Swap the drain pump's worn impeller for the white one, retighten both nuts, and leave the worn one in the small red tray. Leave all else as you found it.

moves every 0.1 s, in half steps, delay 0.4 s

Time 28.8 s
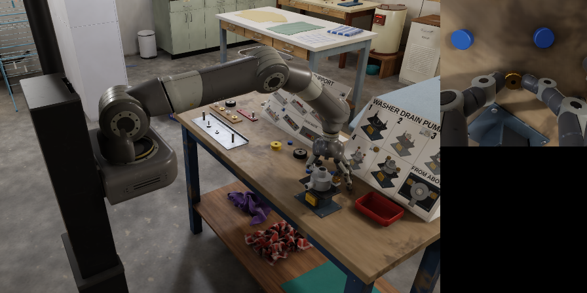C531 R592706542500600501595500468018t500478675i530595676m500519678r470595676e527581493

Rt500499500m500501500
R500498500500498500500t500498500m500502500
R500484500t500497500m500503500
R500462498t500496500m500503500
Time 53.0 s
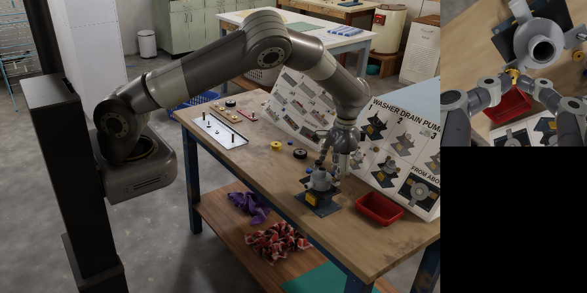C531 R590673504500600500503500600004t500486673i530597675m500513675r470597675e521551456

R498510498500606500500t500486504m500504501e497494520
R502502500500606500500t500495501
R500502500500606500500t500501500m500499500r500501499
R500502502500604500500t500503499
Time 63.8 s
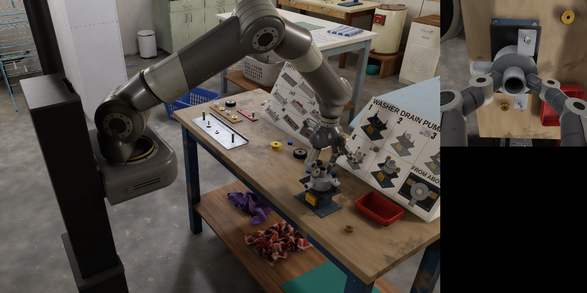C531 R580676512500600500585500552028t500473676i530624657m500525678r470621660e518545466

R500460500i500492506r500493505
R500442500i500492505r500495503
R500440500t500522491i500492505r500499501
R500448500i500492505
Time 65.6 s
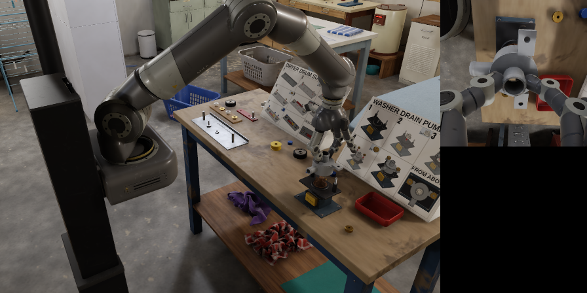C531 R580660512500600500585500553023t500476675i530600675m500523677r470605672e513537463

R461484561
R451504578
R448522586
R448544584500500500500
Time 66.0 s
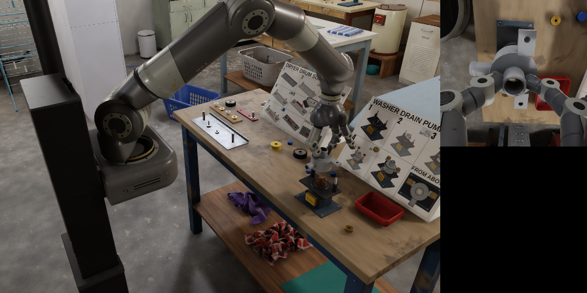C531 R577656516500600500585500553023t500476675i530600675m500523677r470605672e510535465

R453562574
R461574559e521534539
R471578546502500498500e524540534
R479576531e522542531
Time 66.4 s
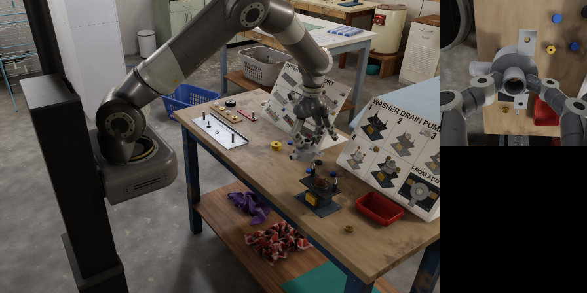C531 R566661534500600500585500553023t500476675i530600675m500523677r470605672e510535476

R485572520e518540527
R492566511e517538521
R495556505e516534516
R500546502e512528512
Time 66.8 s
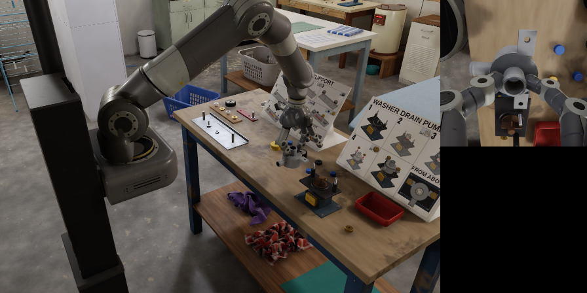C531 R559678545501600500585500553023t500476675i530600675m500523677r470605672e514544485

R500536500e511522510
R498528500e507516505
R500518500
hold
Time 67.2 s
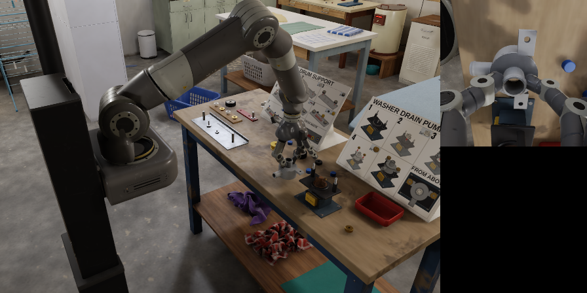C531 R558691546501600500585499553023t500476675i530600675m500523677r470605672e518551489

hold
hold
R500500500
Rt500517494i500499500m500474489r500502499
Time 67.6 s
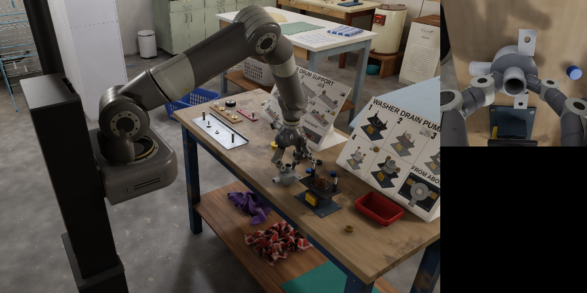C531 R558695546501600500585499553023t500476675i530600675m500523677r470605672e519554490

Rt500506498i500499500m500491497r500501500
R500500498500498500500t500499500i500501500m500501500
Rt500498500i500501500m500502500
R498498500500498500500t500497500m500502500
R498484500t500496500m500503500
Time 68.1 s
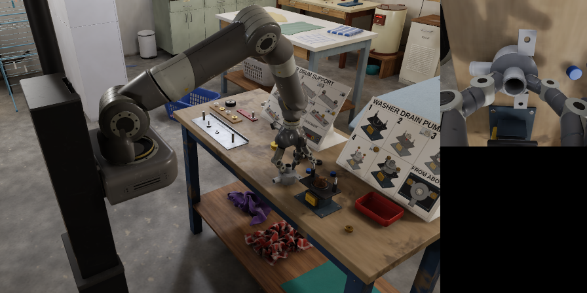C531 R558695546501600501585499553024t500476675i530598675m500523677r470606671e519554490

R500466500500498500500t500493500i500512493m500505500r500509494
R503446496500494500500i500514491r500515489
R508432487500486500500i500512492r500511492
R523426467500474500500i500513490r500506495
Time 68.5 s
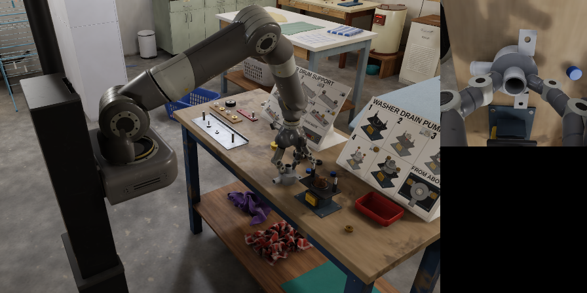C531 R558694546501600501584499554031t500473675i530600675m500526678r470605672e519553489

R536430442500464502500i500514489r500506495
R546442428498458502500r500507494
R552454420498456502500i500505496e504490430
R552466418500456502500i500503497r500503497
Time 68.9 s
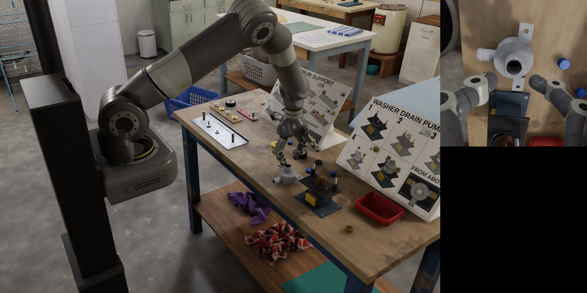C531 R560680543502600501577498563040t500467675i530612668m500531678r470617664e515545483

R552478418500456502500
R546492430498460502500r500502498
R536504444498464500500i500504496r500504496
R525516463498472500500i500504496
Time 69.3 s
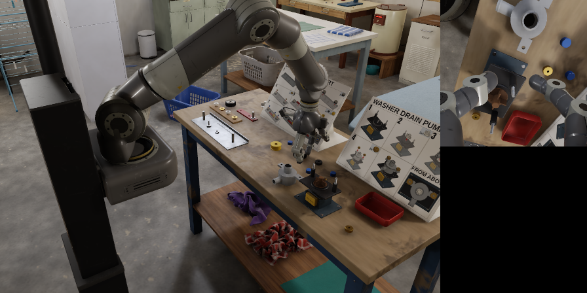C531 R571669526501600501552499585041t500467675i530623659m500531678r470623659e516541468

R513522478500482500500r500504496
R505516491500490500500i500504496
Rr500504496
Rr500503497
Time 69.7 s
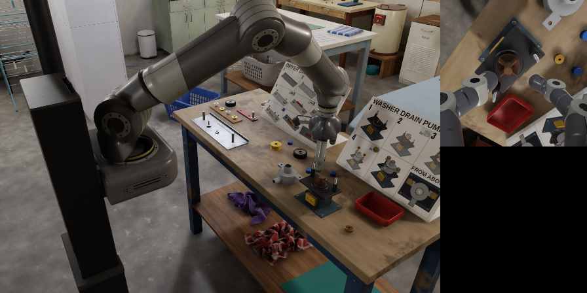C531 R579670514500600500527500596041t500467675i530622660m500531678r470622659e518544460

hold
R500502500t500503500i500503497m500497500
R500518500500502500500t500504500m500496500
R500534500m500496500
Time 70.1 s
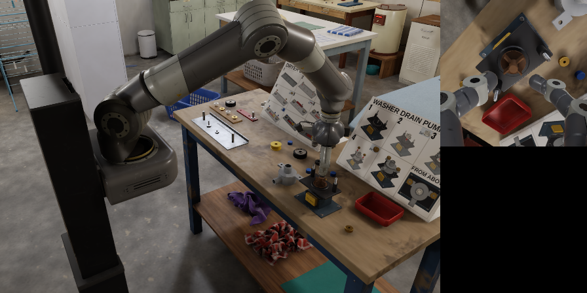C531 R580672512500600500523500597041t500467675i530622660m500531678r470622660e519546459

R502542502t500504500m500496500
R500542502t500504500m500496500
R498534500
R498524500t500501500r500503497
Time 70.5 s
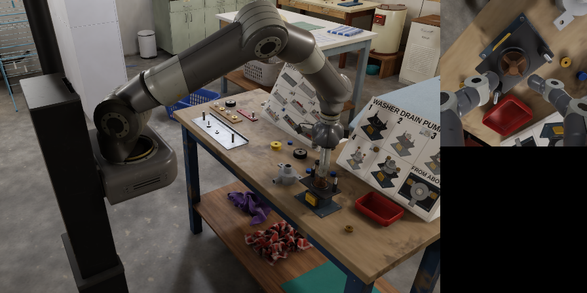C531 R580675512500600500524500597034t500470675i530621660m500527678r470621660e520548460

R500510500t500503499i500501499m500494498r500501499
Rt500500501i500504497m500499500r500504497
Rt500503500i500503498m500496499r500503497
Rt500501501i500504496m500502502r500504496
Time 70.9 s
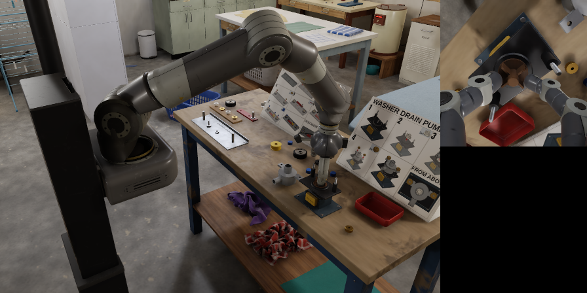C531 R580683512500600500524500597027t500473675i530621660m500524678r470621660e522552461

Rt500502499m500497499r500501498
Rt500504500m500497501r500502498
R500500500
R500500500500498500500m500497501
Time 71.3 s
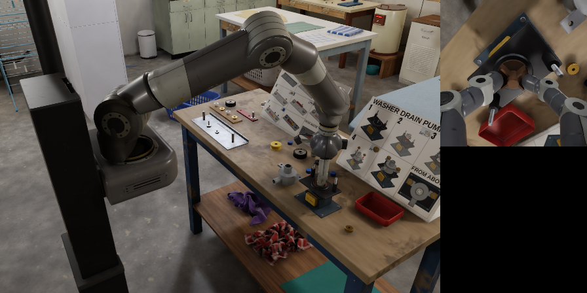C531 R580683512500600500523500597023t500475675i530623659m500521677r470623659e522552461

Rt500504500m500496500
R500500500500498500500t500504500m500495500
R500498500500498500500m500495500
R500490500t500504499m500492497r500499501
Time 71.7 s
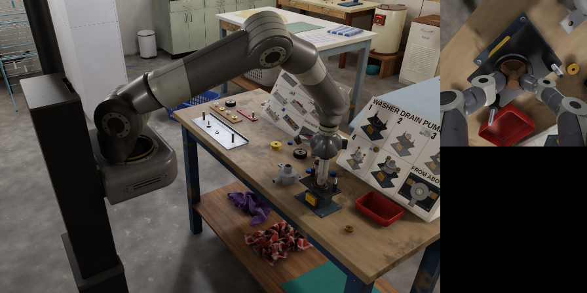C531 R580683512500600500523500597017t500478675i530620661m500518678r470625657e522552461

R500480500t500512495i500501499m500480490r500495504e495492491
R498466500t500520490i500497502m500468482r500493506
R498456498t500522490i500494505m500468482r500492506
R500458500t500522490i500494505m500467482r500492506
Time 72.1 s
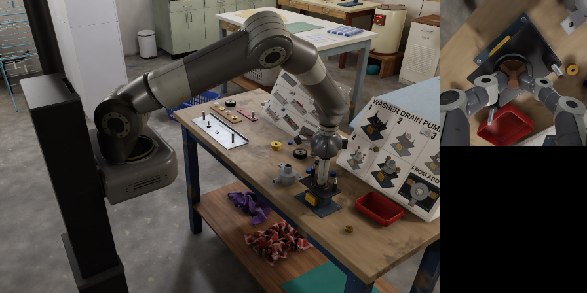C531 R580682513500600500522500598012t500480676i530620661m500515679r470625657e522552461

R500468500i500496503r500492506
R502484500i500496503r500492505
Rr500492505
R500500500r500492505
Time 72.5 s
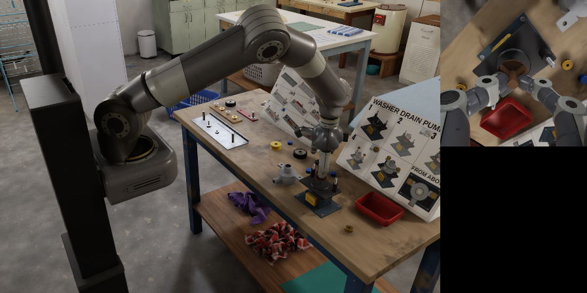C531 R580674512500600500522500598008t500482675i530613667m500514677r470616663e519547459

Ri500498501r500492504
R500496500r500492504
R502484498500496500500r500493504
R509470495500490500500i500497501
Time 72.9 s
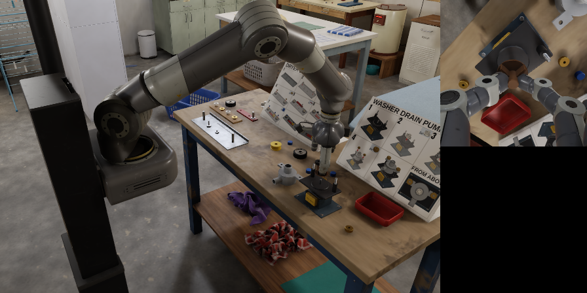C531 R580672513500600500522500598008t500482675i530609670m500514677r470607670e519546459

R528466486500482500500i500496502r500495503
R551472479500476500500i500495503
R573494470500470500500i500494503
R586516464500464500500
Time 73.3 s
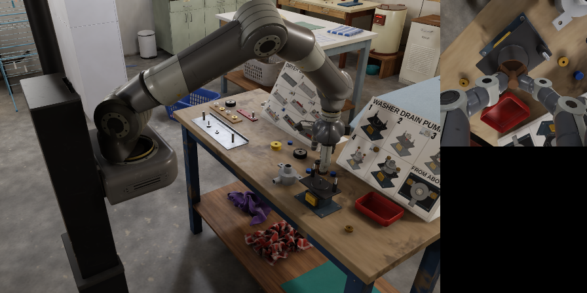C531 R581669512500600500518500598008t500482675i530606671m500514677r470598674e518545459

R590534460500464500500
R588544462500466500500i500497501
R582552465500468498500i500497501
R575556468498470498500
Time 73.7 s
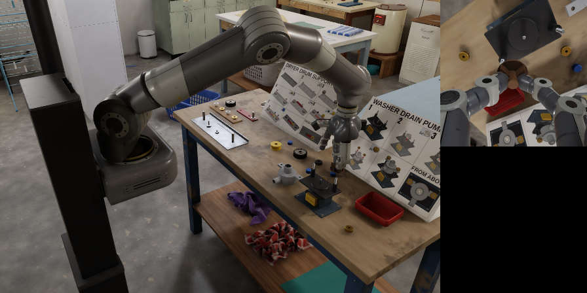C531 R596667506500600500495500600008t500482675i530599674m500514677r470595676e522553457

R560554472498474498500
R545550480500478498500
R530542488501484496500
R517532494499488496500
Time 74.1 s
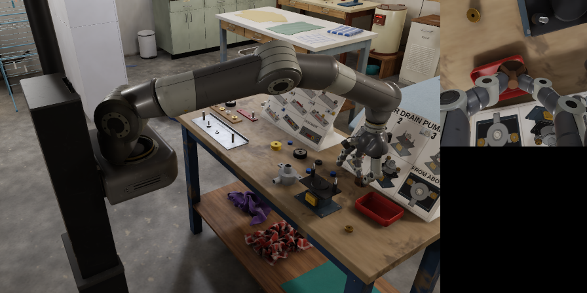C531 R614677498499600500471499596008t500482675i530596676m500514677r470595676e530573461

R508516497
R502504500
hold
hold
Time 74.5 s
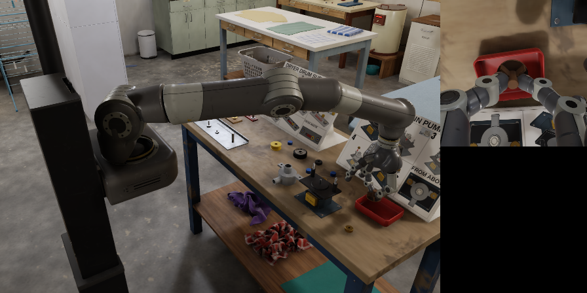C531 R621687495499600500458499591008t500482675i530595676m500514677r470595676e532587465

hold
hold
R500500502
hold
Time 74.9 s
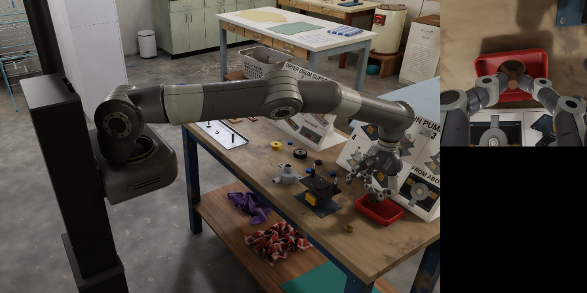C531 R621688495500600500458500591008t500482675i530595676m500514677r470595676e532587465

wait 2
R510512503500500498500
R519526507501498494500
R521544509501498494500
R517550506501500494500
R510548503
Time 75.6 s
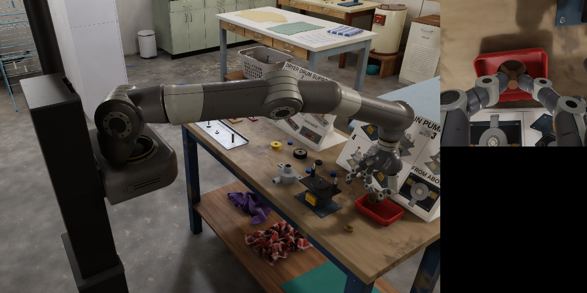C531 R622688495501600500458500591008t500482675i530595676m500514677r470595676e533589466

R504538501501500496500
R500528500
R500518500
R500510500
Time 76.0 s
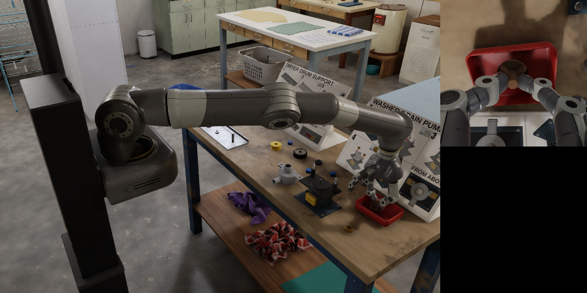C531 R626698497504600501457501590008t500482675i530595676m500514677r470595676e533599470

hold
hold
R500500500500502500500t500516493i500499500m500475488
Rt500506498m500491497
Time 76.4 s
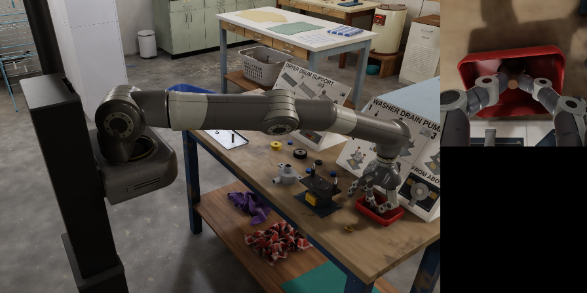C531 R626703497505600501457501590008t500482675i530595676m500513677r470595676e533602470

R500502500500502500500t500499500i500501500m500501500
R500498500t500498500i500501500m500502500
R500482500t500497500m500503500
R500462502500504500500t500496500m500503500
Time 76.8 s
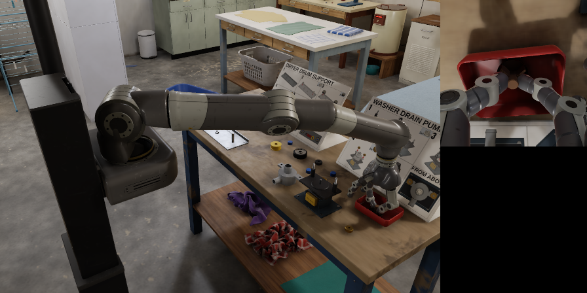C531 R626703497505600501458501591009t500482675i530594676m500514677r470595676e533602470

R497440508500522500500t500494500i500514492m500506500r500515492e504456488
R492428517500542502500t500497500i500519489r500517491
R485424536502560502500i500522486r500520488
R476426555502572502500i500516489r500516489
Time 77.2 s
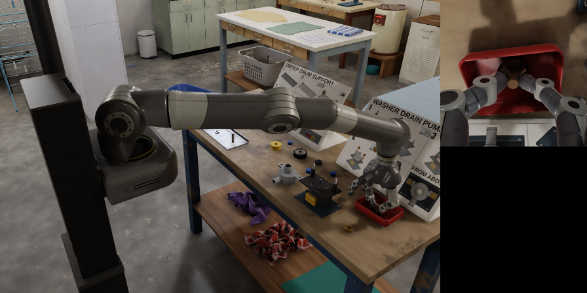C531 R626699497505600501460501592016t500478675i530596676m500517678r470595676e533598469

R470434567499578504500i500510492r500512490
R470438572499580504500i500506495r500508493
R467442578501580504500
R464442582502580502500i500504496r500503497
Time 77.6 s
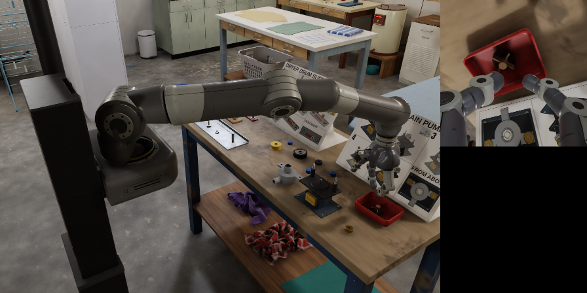C531 R623683505505600500501500600024t500475675i530619662m500522678r470616664e532584470

R462444586502580502500i500503497e486466542
R463444590502578502500e484474542
R463448592502576502500i500504496r500503497
R461450589502570500500i500504496r500503497
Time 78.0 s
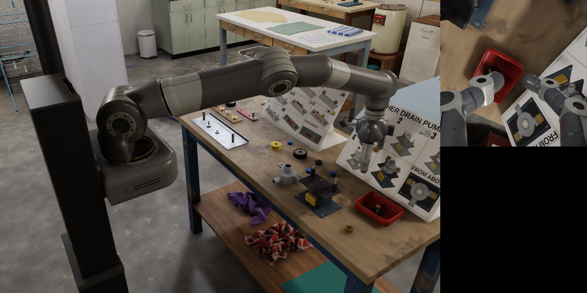C531 R615670521502600498559500580024t500475675i530623659m500523678r470620661e529574480

R465456580502558500500r500503497
R471464565502544500500r500503497
R479474550502530500500
R485482534502520500500r500505496
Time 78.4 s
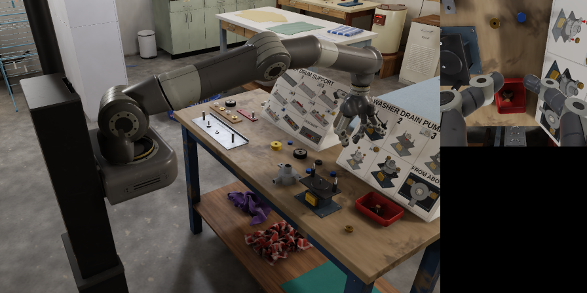C531 R606658541500600499594500535024t500475675i530622659m500523678r470618663e525568490

R494490517
Rr500505496
Rr500505496
Rr500504496
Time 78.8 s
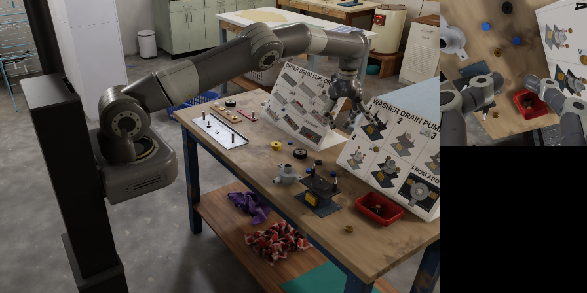C531 R601652553500600500600500509024t500475675i530622659m500523678r470616664e522566496

hold
Rr500504496 B500500504
R500500500 B500500510
B500500518
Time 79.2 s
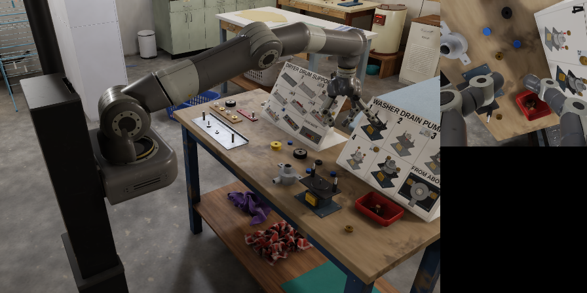C531 R601651553500600500600500509024t500475675i530622659m500523678r470622660e521566497

B500500526
R498500502 B500500533
R498500502 B500500539
B500500545
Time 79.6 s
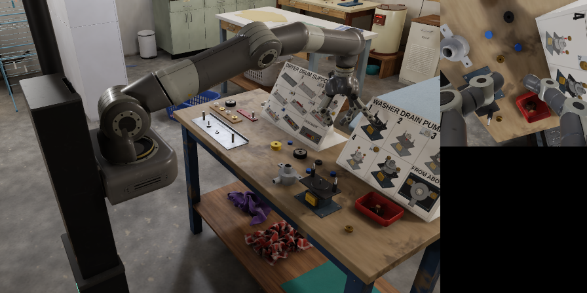C531 R598651558500600500599500512024t500475675i530622659m500523678r470621660e520566500

R498498502 B500500552
B500500558
R498500502 B500500562
B500500566
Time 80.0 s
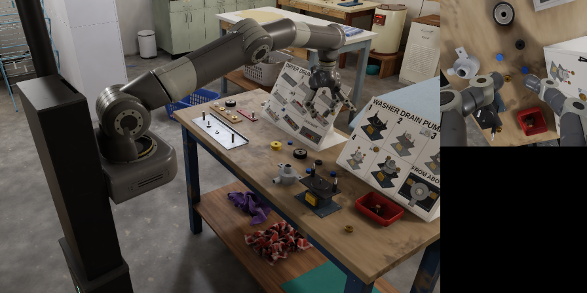C531 R585652578500600500597500523024t500475675i530622659m500523678r470621660e514566511

R500500500 B500500571
B500500575
R498500502 B500500578
B500500580
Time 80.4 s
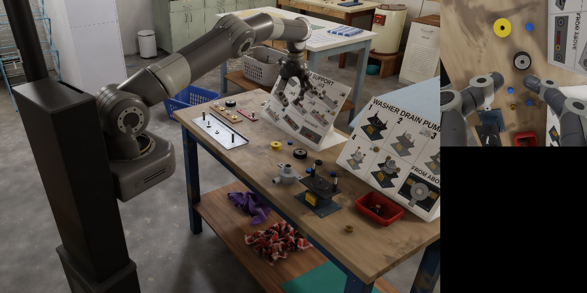C531 R558652607500600500591500541024t500475675i530622659m500523678r470621660e502566527

B500500582
B500500582
B500500582
B500500582
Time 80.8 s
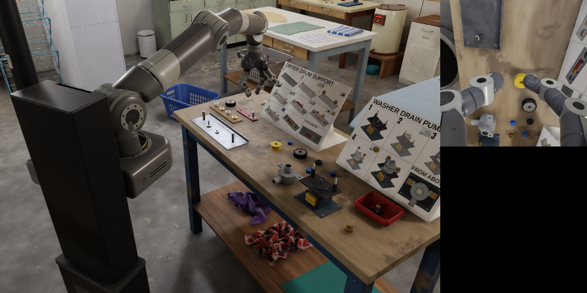C531 R519652635500600500579500561024t500475675i530622659m500523678r470621660e483566544

B500500582
B500500580
B500500577
B500500573
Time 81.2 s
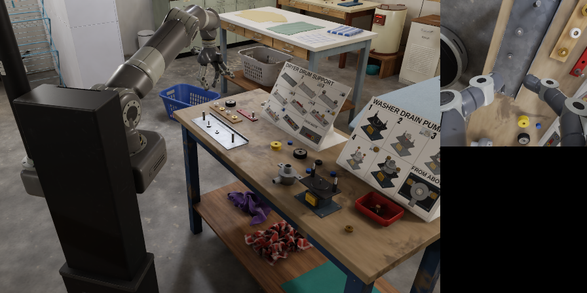C531 R470652653500600500561500579024t500475675i530622659m500523678r470621660e458566556

B500500570
B500500566
B500500562
R502498500 B500500556
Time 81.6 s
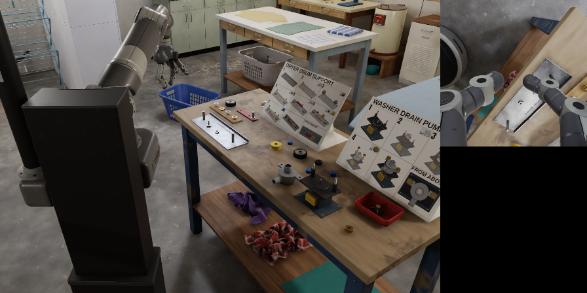C531 R422652659500600500540500591024t500475675i530622659m500523678r470621660e434566562

B500500550
B500500544
R502500500 B500500537
B500500531
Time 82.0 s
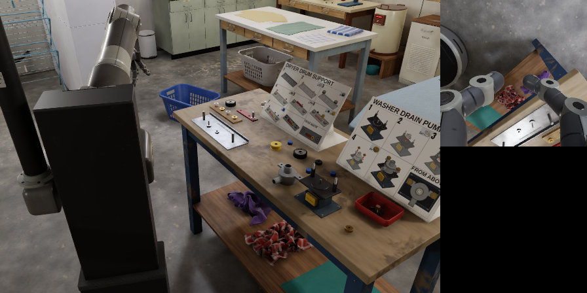C531 R383651655500600500522500597024t500475675i530622659m500523678r470621660e413566562

R504500501 B500500524
B500500516
R504500501 B500500509
B501500501
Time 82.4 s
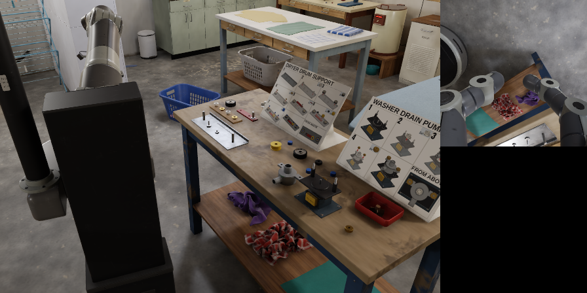C531 R360651649500600500511500599024t500475675i530622659m500523678r470621660e401566560

B506500492
B514500481
B521500471
R503504505 B528499462
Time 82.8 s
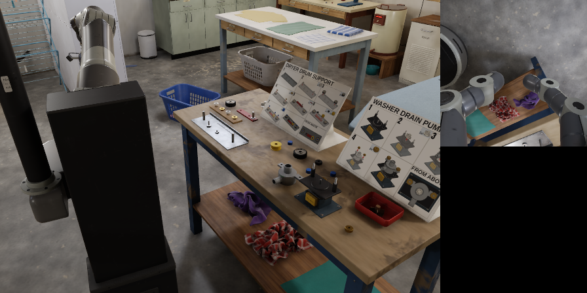C531 R355651647500600500507500600024t500475675i530622659m500523678r470621660e398566559

B535499454
R504500503 B541498447
R500502502498502500500 B547497439
R504500503 B551497433
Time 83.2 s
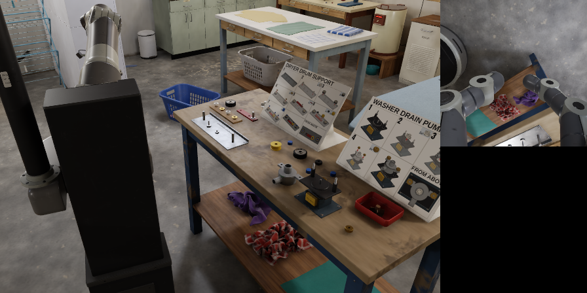C531 R368652660500600500515500599024t500475675i530622659m500523678r470621660e403566569

R504500503 B555497430
B558496426
B560496422
Rr500505496 B561495421
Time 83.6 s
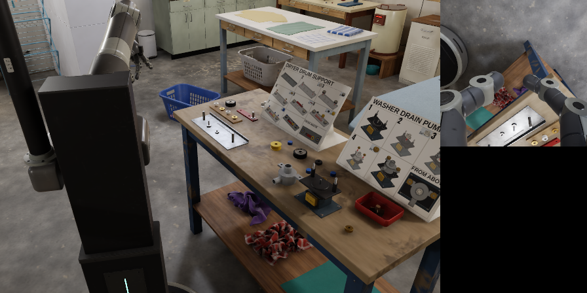C531 R401651686500600500534500594024t500475675i530622659m500523678r470621660e418566590

B561495421
Rr500503497 B560495423
B558496427
B554496431
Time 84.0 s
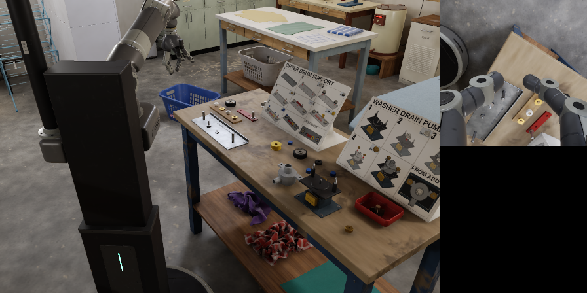C531 R449652710500600500555500583024t500475675i530622659m500523678r470622659e444567613

B551496434
B547497440
B542497448
R496498499 B535498454
